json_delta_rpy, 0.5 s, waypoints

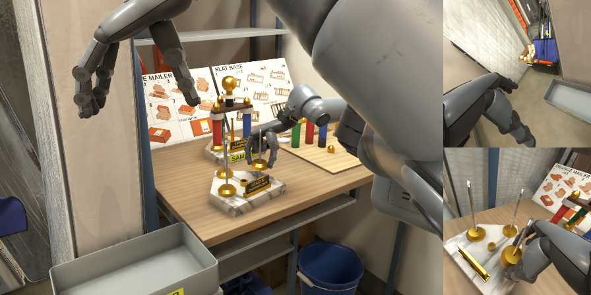R 531 -54 84, -11 32 -94, 97 22 -4, 31, tips 17 12 124, 26 73 125, 6 45 64, -14 42 56. L 291 441 408, 0 -1 -100, -64 -77 1, 96, tips 17 13 122, 29 -106 123, 6 -107 125, -18 -107 121. Base. Camera -77 650 509, 68 -62 -38, -68 -73 -3

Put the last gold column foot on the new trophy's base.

{"right": {"position": {"x": 0.1, "y": -0.6, "z": -38.4}, "rotation": {"roll": 0.0, "pitch": -0.1, "yaw": -0.1}, "grip": 0.16, "thumb": {"thumb_x": 1.9, "thumb_y": 17.3, "thumb_z": -2.1}, "index": {"index_x": -1.0, "index_y": -15.3, "index_z": -3.6}, "middle": {"middle_x": 0.0, "middle_y": -0.4, "middle_z": 0.3}, "ring": {"ring_x": 0.1, "ring_y": 0.0, "ring_z": -0.1}}, "left": {"position": {"x": 0.0, "y": 0.0, "z": -0.1}}}
